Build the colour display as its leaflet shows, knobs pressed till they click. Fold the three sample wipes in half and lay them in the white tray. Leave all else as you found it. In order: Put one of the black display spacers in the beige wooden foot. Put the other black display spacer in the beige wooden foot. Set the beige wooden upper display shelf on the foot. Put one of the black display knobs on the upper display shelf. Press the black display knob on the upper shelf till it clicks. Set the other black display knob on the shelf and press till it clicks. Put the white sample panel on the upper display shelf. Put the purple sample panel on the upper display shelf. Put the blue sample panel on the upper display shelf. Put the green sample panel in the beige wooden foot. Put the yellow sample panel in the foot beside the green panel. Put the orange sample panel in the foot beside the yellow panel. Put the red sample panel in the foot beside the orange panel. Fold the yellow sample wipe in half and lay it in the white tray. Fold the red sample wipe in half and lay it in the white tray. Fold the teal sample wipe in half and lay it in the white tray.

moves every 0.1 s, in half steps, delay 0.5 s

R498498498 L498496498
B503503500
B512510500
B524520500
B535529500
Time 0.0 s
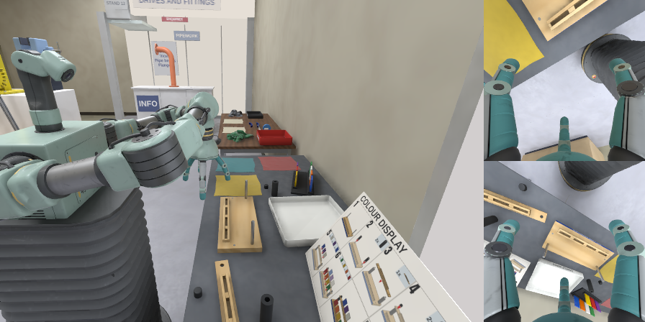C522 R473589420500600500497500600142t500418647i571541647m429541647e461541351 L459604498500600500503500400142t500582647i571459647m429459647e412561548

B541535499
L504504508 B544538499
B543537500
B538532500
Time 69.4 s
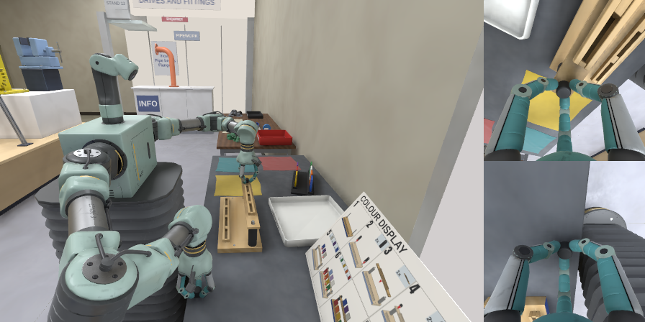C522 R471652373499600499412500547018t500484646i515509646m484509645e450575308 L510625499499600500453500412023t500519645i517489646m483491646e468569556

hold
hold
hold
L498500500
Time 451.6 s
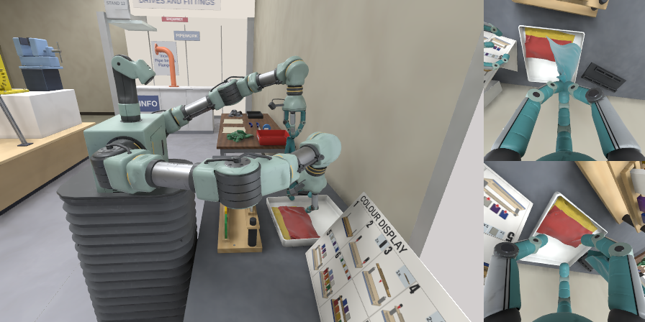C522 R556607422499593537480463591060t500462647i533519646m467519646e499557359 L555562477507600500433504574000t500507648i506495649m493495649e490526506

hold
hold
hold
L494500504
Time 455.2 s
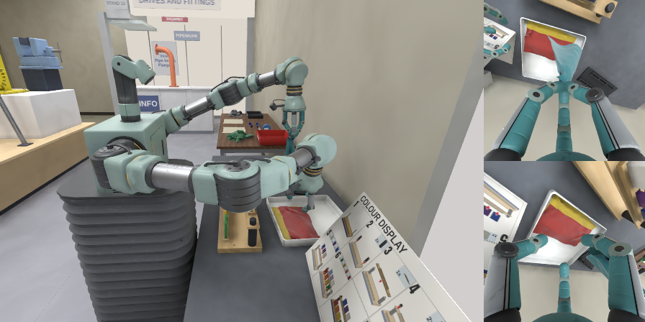C522 R554608426501592540486460591060t500462647i533519646m467519646e498560358 L555563478507600500424505565000t500507648i506495649m493495649e490526507

R473510546510522501500
R475510546510522503500
R478508549508518503500
R484508551506514502500
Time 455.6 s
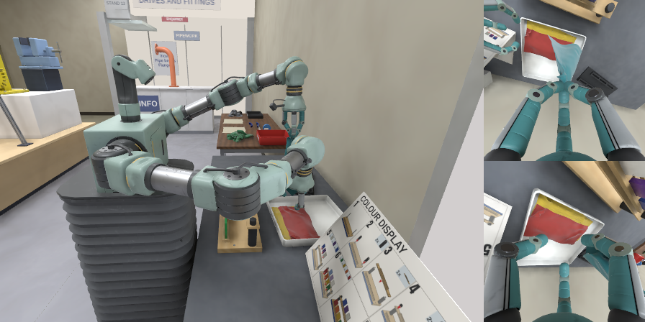C522 R550610433504590543495457590060t500462647i533519646m467519646e498563357 L555563478507600500424505565000t500507648i506495649m493495649e490526507

R492508554
R498506554
R502504554
R506504553
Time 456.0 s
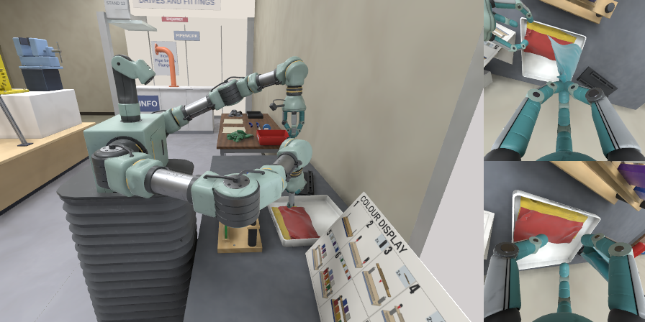C522 R546612441509587548507452587060t500462647i533519646m467519646e498567357 L555563478507600500424505565000t500507648i506495649m493495649e490526507

R507502549
R507502543
R506500534
R502500524
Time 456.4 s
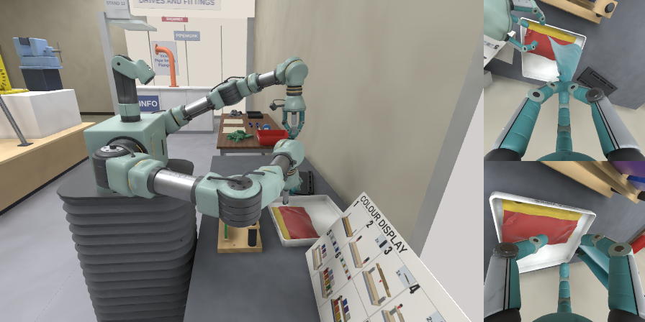C522 R545614448511587549512450586060t500462647i533519646m467519646e500569360 L555563478507600500424505565000t500507648i506495649m493495649e490526507

R501498516
hold
hold
hold
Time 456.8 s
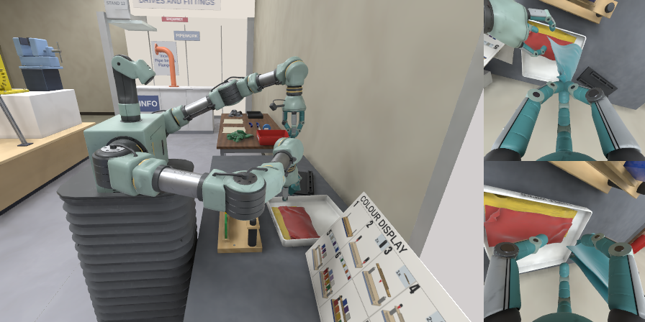C522 R546614456511587549512450586060t500462647i533519646m467519646e502569367 L555563478507600500424505565000t500507648i506495649m493495649e490526507

hold
Rt500505500i496497500m504498500
hold
Rt500505500m504498500
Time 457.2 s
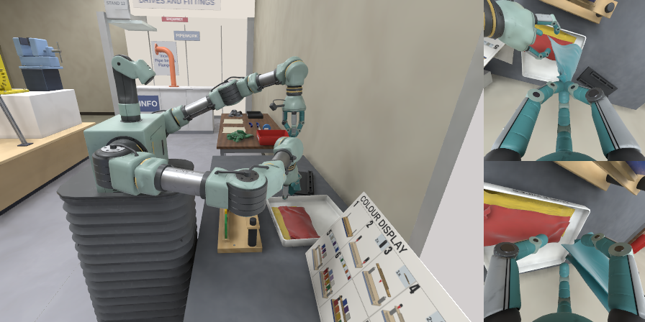C522 R547615459511587549512450586060t500462647i533519646m467519646e503569370 L555563478507600500424505565000t500507648i506495649m493495649e490526507

Rt500505500i496498500m504498500
Rt500505500i496498500m504498500
Rt500505500m504498500
Rt500505500i496498500m504498500
Rt500505500i496498500m504498500
Rt500505500m504498500
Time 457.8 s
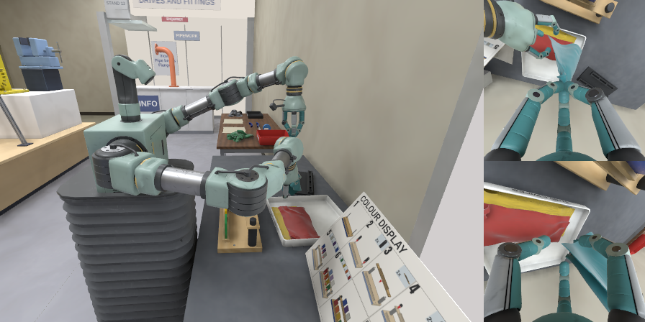C522 R547615459511587549512450586050t500468647i529517646m471517646e503569370 L555563478507600500424505565000t500507648i506495649m493495649e490526507

Rt500505500i496498500m504497500
Rt500505500i497498500m504497500
Rt500505500i497498500m504497500
Rt500505500i497498500m504498500
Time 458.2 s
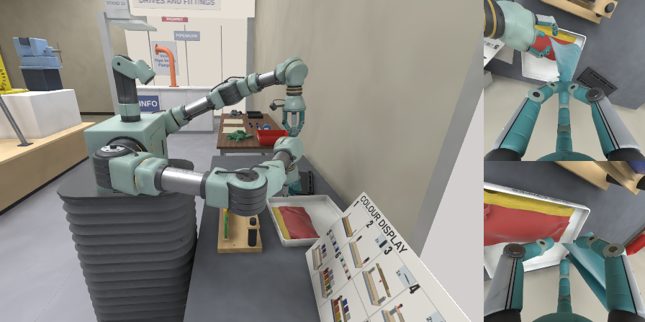C522 R547615459511587549512450586039t500474647i525514646m476514646e503569370 L555563478507600500424505565000t500507648i506495649m493495649e490526507

Rt500505500i496498500m504498500
Rt500505500i496498500m504498500
Rt500505500i496498500m504498500
Rt500505500i496498500m504498500
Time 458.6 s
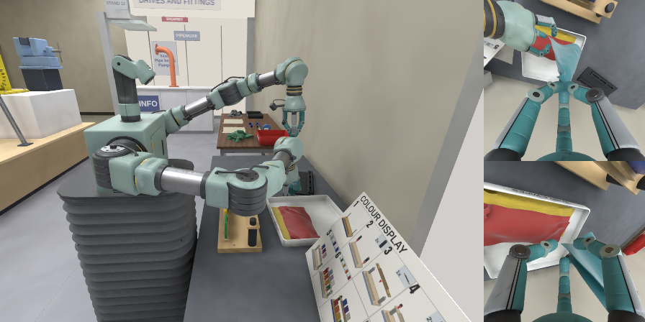C522 R547615459511587549512450586029t500480647i521512646m480512646e503569370 L555563478507600500424505565000t500507648i506495649m493495649e490526507

Rt500505500i496498500m504497500
Rt500505500i496498500m504497500
Rt500505500i496497500m504497500
Rt500505500i496497500m505498500
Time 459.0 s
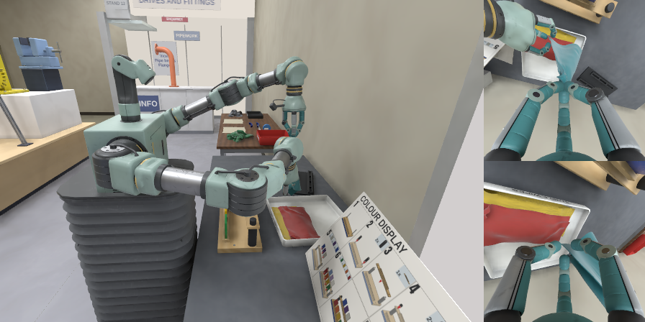C522 R547615459511587549512450586018t500486647i517510646m484509647e503569370 L555563478507600500424505565000t500507648i506495649m493495649e490526507

Rt500505500i496497500m505498500
Rt500506499i495497499m505497499
Ri494496499m506496499
Ri494495499m506496499
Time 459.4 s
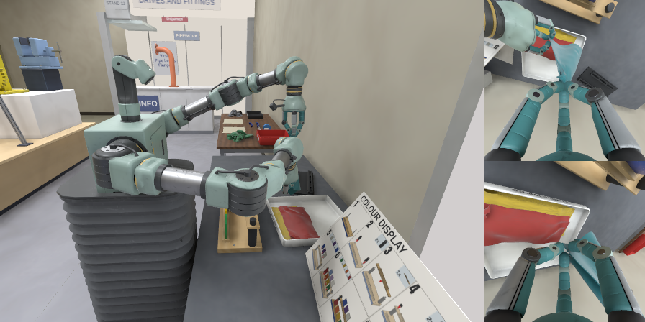C522 R547615459511587549512450586007t500492647i513508646m489506647e503569370 L555563478507600500424505565000t500507648i506495649m493495649e490526507

Ri498497498m507495498
Rt500507496i493495496m507496496
Rt500512494i488492493m512493492
Rt500515491i482489489m517490488
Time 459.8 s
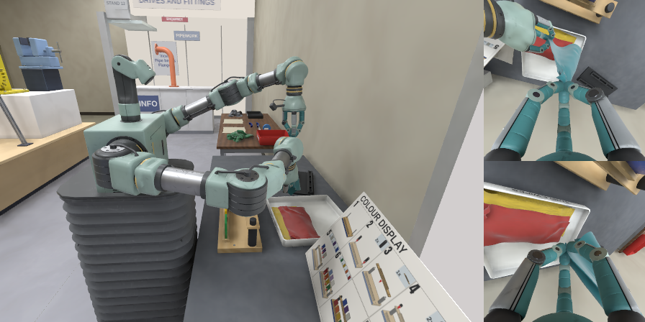C522 R547615459511587549512450586001t500495648i510507648m492505648e503569370 L555563478507600500424505565000t500507648i506495649m493495649e490526507

Rt500516491i482489489m517489488
hold
hold
hold
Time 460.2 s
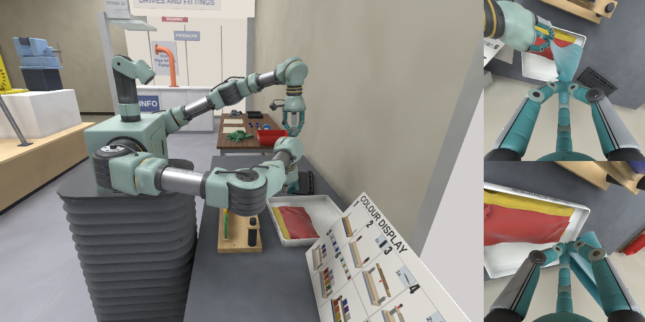C522 R547615459511587549512450586000t500496648i510507648m494504649e503569370 L555563478507600500424505565000t500507648i506495649m493495649e490526507

hold
R498498502
hold
hold
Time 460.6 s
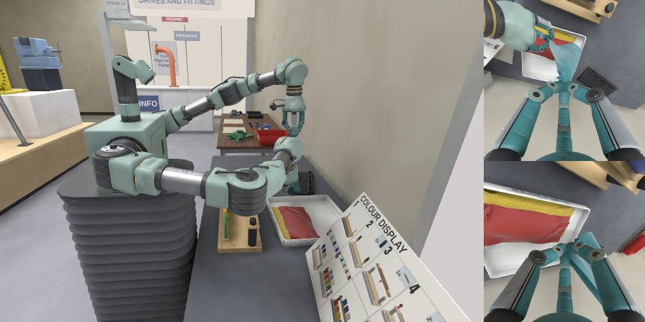C522 R547615459511587549512450586000t500496648i508507648m494505648e503569370 L555563478507600500424505565000t500507648i506495649m493495649e490526507

hold
hold
hold
hold
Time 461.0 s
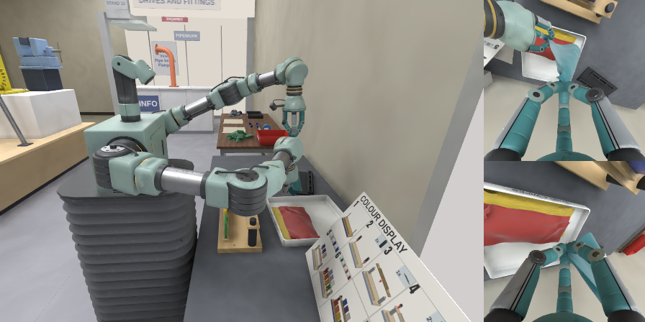C522 R547615459511587549512450586000t500496648i508507648m494505648e503569370 L555563478507600500424505565000t500507648i506495649m493495649e490526507

hold
R496496502
hold
hold
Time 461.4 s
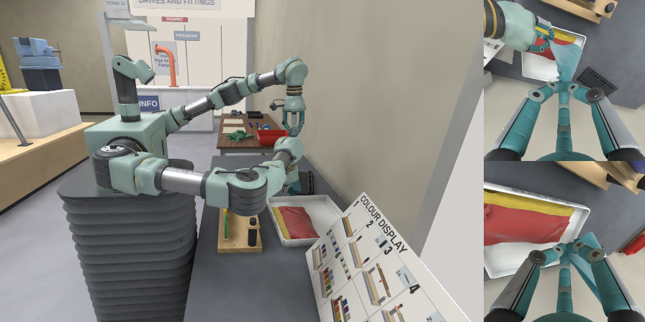C522 R547615459511587549512450586000t500496648i508507648m494505648e503569370 L555563478507600500424505565000t500507648i506495649m493495649e490526507

R498498502
hold
R498498502
hold
hold
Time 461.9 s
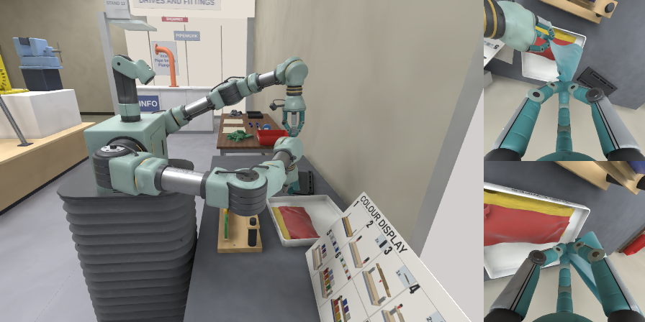C522 R547615459511587549512450586000t500496648i508507648m494505648e503569370 L555563478507600500424505565000t500507648i506495649m493495648e490526507

hold
hold
hold
hold
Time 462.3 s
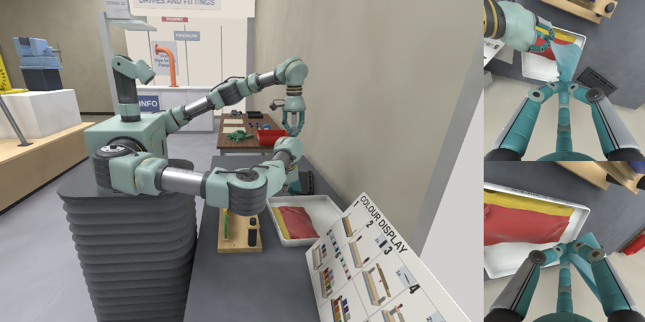C522 R547615459511587549512450586000t500496648i508507648m494505648e503569371 L555563478507600500424505565000t500507648i506495649m493495648e490526507

hold
hold
hold
hold
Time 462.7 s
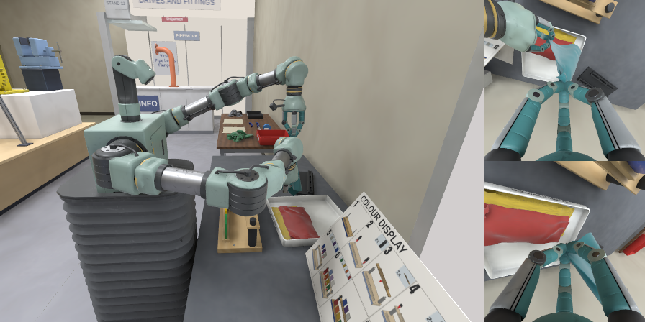C522 R547615459511587549512450586000t500496648i508507648m494505648e503569371 L555563478507600500424505565000t500507648i506495649m493495648e490526507

hold
hold
hold
R498488498498500500500 L494500504
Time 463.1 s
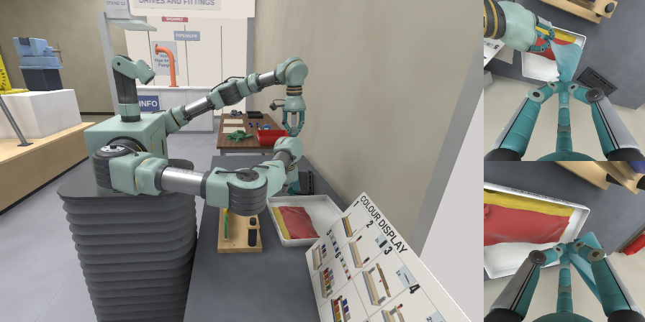C522 R547615459511587549512450586000t500496648i508507648m494505648e503569371 L555563478507600500424505565000t500507648i506495649m493495649e490526507

R501478492494498500500 L493502508500498500500
R505462484490498499500 L493504510500496500500
R508450478486498499500 L493506514
R508442476484498501500 L493506514500496498500
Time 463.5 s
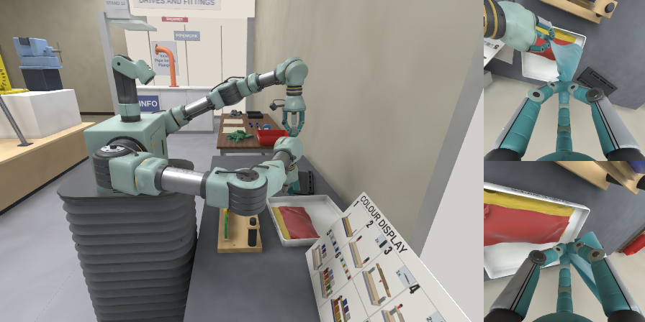C522 R547615459511587549512450586000t500496648i508507648m494505648e503569371 L555563478507600500424505565000t500507648i506495649m493495648e490526507

R508438474482498501500 L493508514500496498500
R508438473482498501500 L493508514500494500500
R508438471482498501500 L493508514
R508438471482498501500 L493506514500494500500
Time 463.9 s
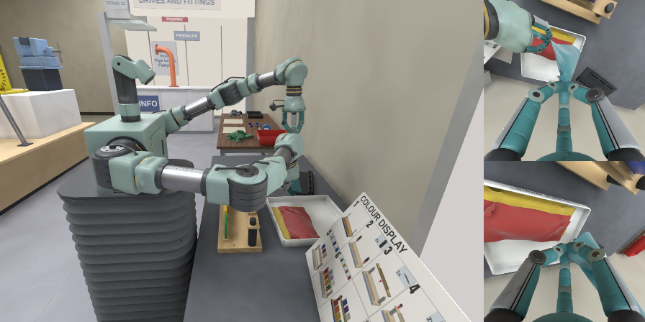C522 R548611457511589545511454588000t500496648i508507648m494505648e503565371 L555563479507600500423505564000t500507648i506495649m493495649e490527509

R508438473482498501500 L493506514
R508440473482498501500 L493506514500496498500
R508438473482498501500 L493508516498496500500
R508440473482498501500 L493508514498494500500
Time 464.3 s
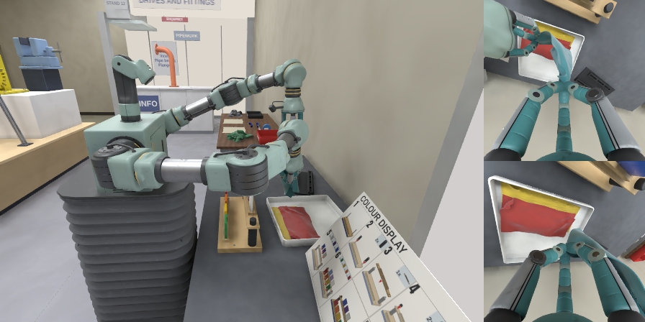C522 R550603453510592538510462592000t500496648i508507648m494505648e504558373 L554565481507600501422505562000t500507648i506495649m493495648e491527512

R508438473482496501500 L493508514
R508440473482496501500 L493506514500494500500
R508438473482498501500 L493506514
R508438473482498501500 L493506514500496500500
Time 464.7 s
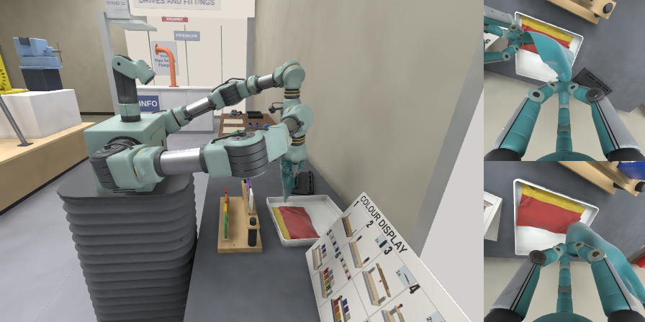C522 R552592447509596527509472595000t500496648i508507648m494505648e503546376 L554566483507600501420505560000t500507648i506495649m493495648e491528516

R508438471482498501500 L495508514500496500500
R508440473482498501500 L495508514500494500500
R508440473482498499500 L495508512
R508446474484498499500 L493506512500496500500
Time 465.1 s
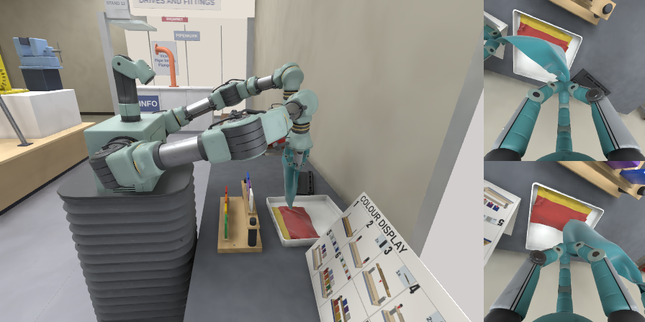C522 R553584443508598519508480598000t500496648i508507648m494505648e501539380 L554567485507600500418506558000t500507648i506495649m493495648e491529518

R506450476486498499500 L493504510500496498500
R503460480488498501500 L493502508
R501468486490498499500 L496502506
L496502504500498500500
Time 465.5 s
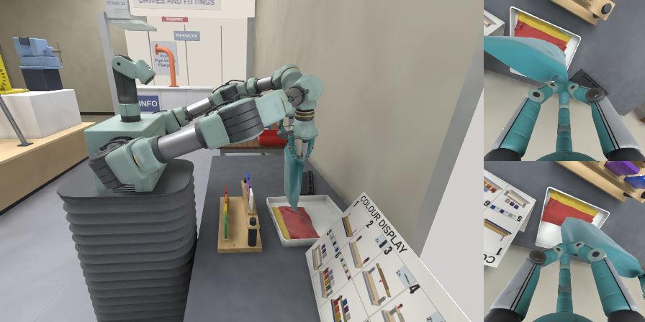C522 R555575439507599510507490599000t500497648i508507648m494505648e499531385 L553569487507600501417505555000t500507648i506495649m493495648e490530521

R498490494
hold
hold
hold
